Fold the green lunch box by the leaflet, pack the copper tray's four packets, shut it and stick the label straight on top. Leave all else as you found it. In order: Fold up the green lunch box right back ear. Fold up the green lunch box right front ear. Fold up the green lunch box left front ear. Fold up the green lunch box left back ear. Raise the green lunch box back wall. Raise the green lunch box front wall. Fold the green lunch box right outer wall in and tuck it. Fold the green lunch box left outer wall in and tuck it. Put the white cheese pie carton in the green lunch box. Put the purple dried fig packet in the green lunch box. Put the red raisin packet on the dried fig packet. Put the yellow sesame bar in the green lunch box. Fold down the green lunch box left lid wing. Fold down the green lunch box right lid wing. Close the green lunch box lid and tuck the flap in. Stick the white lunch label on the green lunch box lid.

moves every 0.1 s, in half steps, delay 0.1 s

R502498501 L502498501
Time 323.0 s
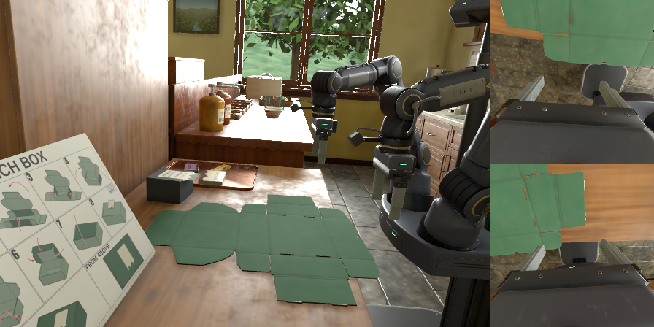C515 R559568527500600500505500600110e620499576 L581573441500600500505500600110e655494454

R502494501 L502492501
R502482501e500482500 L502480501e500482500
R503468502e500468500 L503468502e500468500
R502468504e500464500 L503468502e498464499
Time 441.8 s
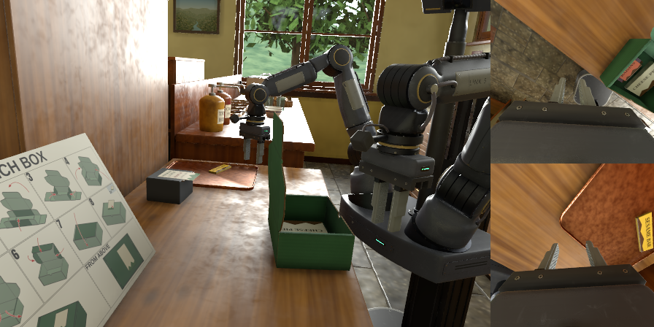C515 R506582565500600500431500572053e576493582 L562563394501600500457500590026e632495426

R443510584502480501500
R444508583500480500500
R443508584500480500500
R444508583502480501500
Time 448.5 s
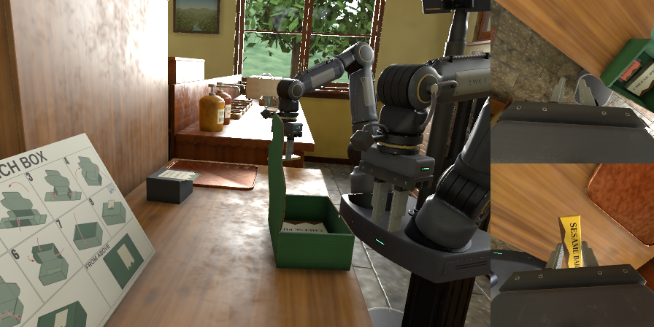C515 R539576548499600501449499586035e598488589 L562563394501600500457500590026e632496426

R528500394498530499500
R519498391497530501500
R514498387497530501500
R510500390500528500500
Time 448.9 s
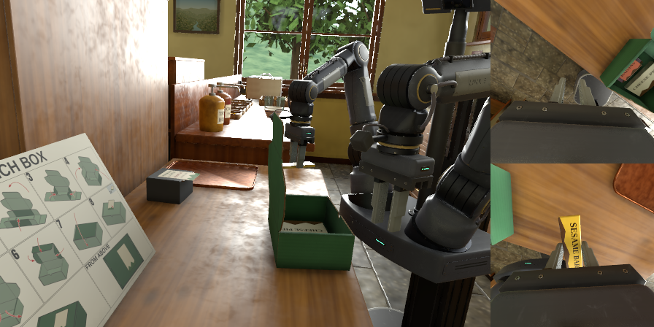C515 R544575523500600500471500596035e589488581 L562563394501600500457500590026e632495426

R505500389500526500500
R501498393497522501500
R496498392497518501500
R493500390499516502500
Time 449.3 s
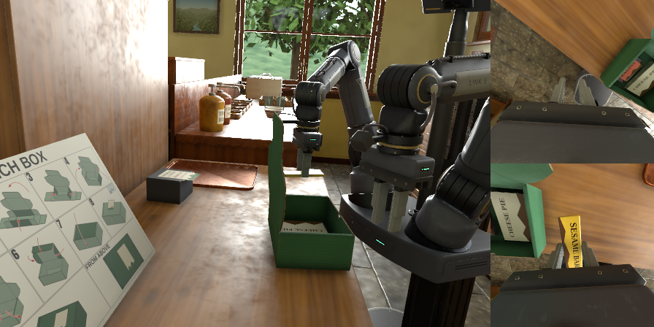C515 R545576502500600500486500599035e579490564 L562563394501600500457500590026e632495426

R488502390500512500500
R484502392497510501500
R484506396497508501500
R486514405499508502500
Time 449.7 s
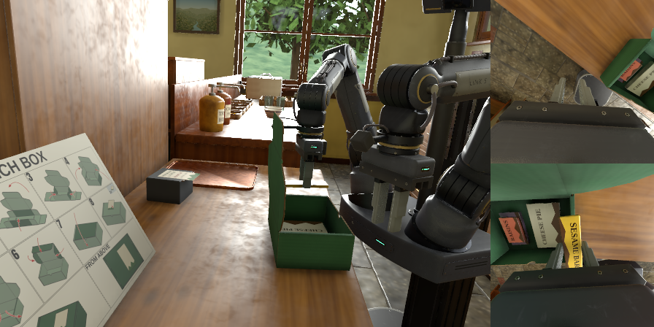C515 R542576478500600500495500600035e572496545 L562564393501600500457500590026e632495426

R490540434
R494564465
R495576490
R496576499
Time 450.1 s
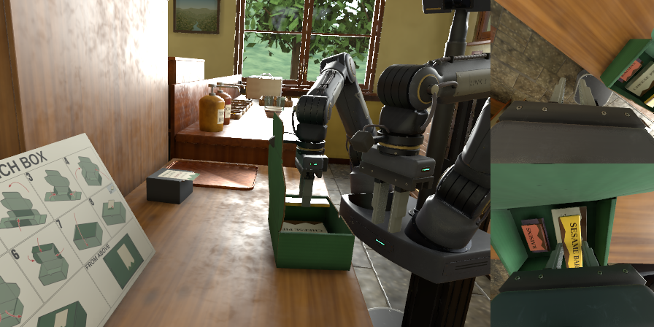C515 R540588466500600500498500600035e568502534 L562563393501600500457500590026e632495426

R498558503
R499538504498500499516
R502516504
hold
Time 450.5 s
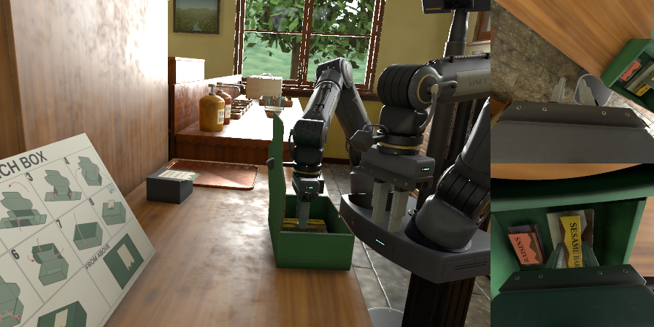C515 R539598466500600500498500600035e566505531 L562563393501600500457500590026e632495426

hold
hold
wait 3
R501500503
R499500504
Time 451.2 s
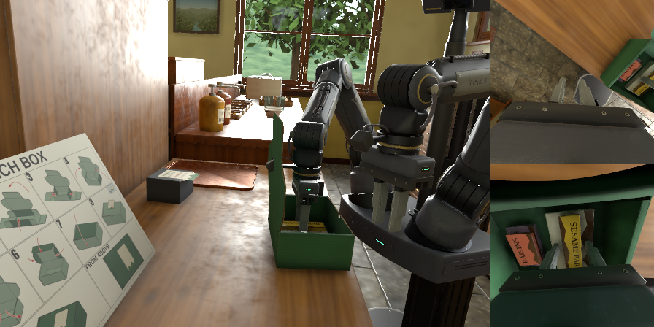C515 R539598466500600500498500600051e566505532 L562563393501600500457500590026e632495426

hold
R501498503
hold
R502492501
R502460501
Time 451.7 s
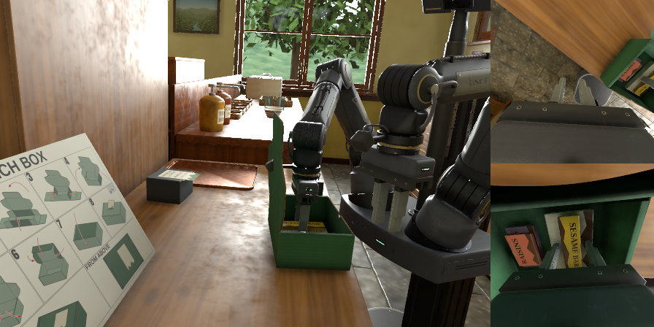C515 R539597466500600500498500600051e566504532 L562564393501600500457500590026e632495426

R503426502
R506406506
R505408515502494501479
R510422540502480501500
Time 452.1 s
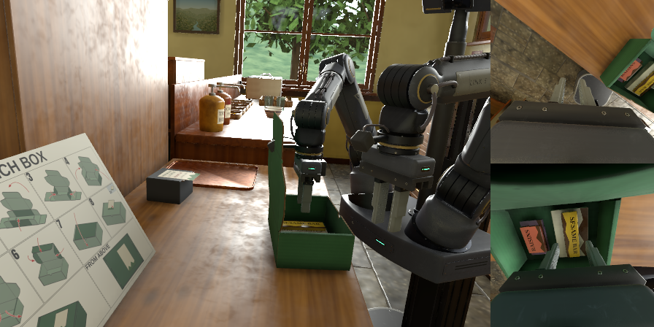C515 R540580467500600500496500600051e570500537 L562563393501600500457500590026e632495426

R514436566500466500500
R517452587500458500500
R517460595500454500500 L499496509500504500504
R517464595501452498500 L495488537500524500500
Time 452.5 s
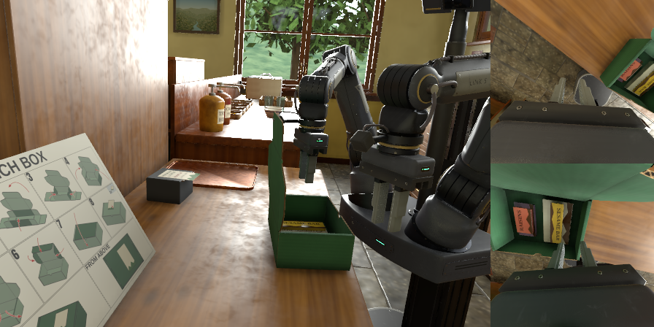C515 R543569483499600499468500595030e575493554 L562563394501600501457500590026e632495426

R518464597501450498500 L489478569500546500500
R519464599501450498500 L484472587499558502500
R519464596500452500500 L484472587499558502500
R519464596502450501500 L484472587500560500500
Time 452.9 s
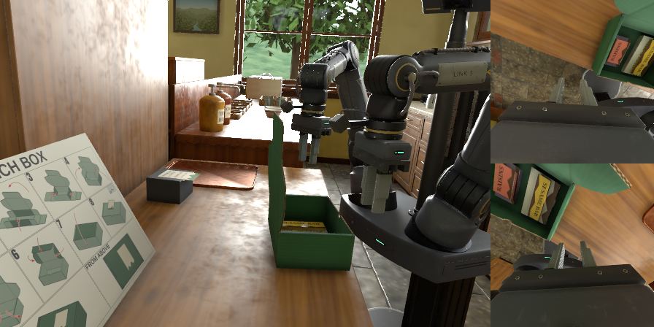C515 R547562503500600499436501577030e583489572 L559559410500600500493500600030e634493430

R519464599502450501500 L484472590500560500500
R519464596501452498500 L485472586502558501500
R517464595501452498500 L485472586502558501500
R519464596501450498500 L484474587500560500500
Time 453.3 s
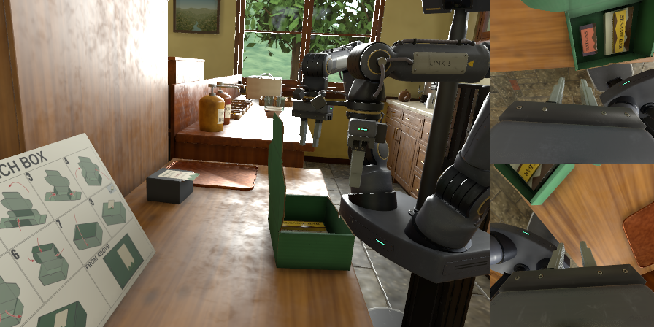C515 R550554524500600499413500549030e596488587 L555553428500600500537500593030e633492432

R518466590500454500500 L485476581500556500500
R512478555502470501500 L492484549500534500500
R506492520 L498494518
hold
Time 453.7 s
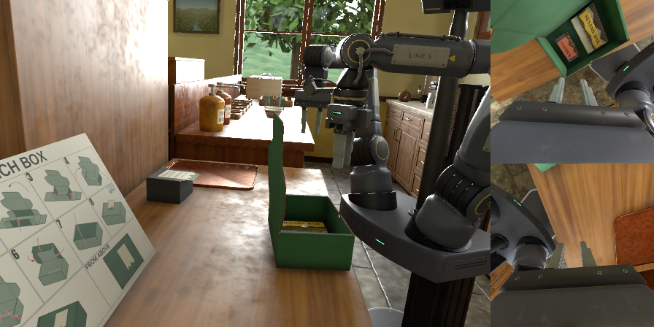C515 R553550536500600500404500529030e606489594 L553550439500600500560500580030e631493432

L503498499502500501500
hold
L502498501
hold
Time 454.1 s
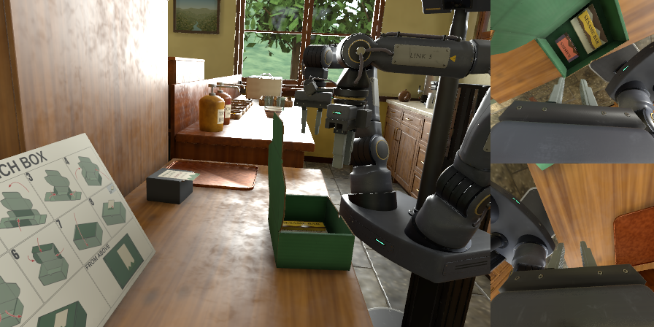C515 R553550536500600500404500529030e606489594 L553550439500600500560500580030e631492432

hold
hold
R501500498
hold
hold
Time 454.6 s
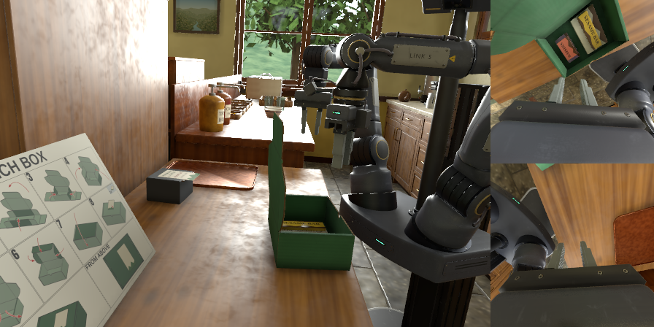C515 R552550536500600500404500529030e605489594 L553550439500600500560500580030e631493432

hold
hold
B499507495
B499519486
R504498498500500500500 L505500496 B498533475
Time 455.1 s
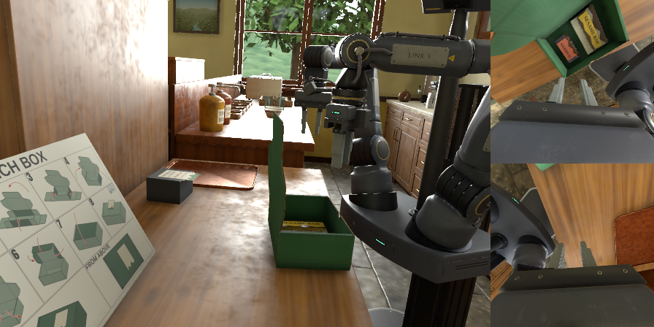C515 R554550535500600500405500531030e608489591 L552549438500600500561500579030e631493429

R503498495 B498546466
B497555459
B497560456
B497564452
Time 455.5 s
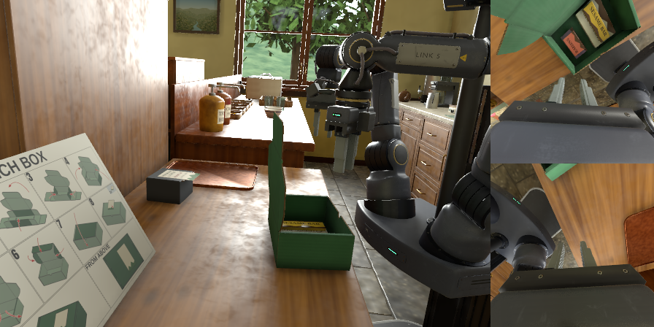C515 R565550522500600500410500543030e623489574 L551550426500600500571500570030e628493411

B498562453
B498559456
B498551462
B498541469
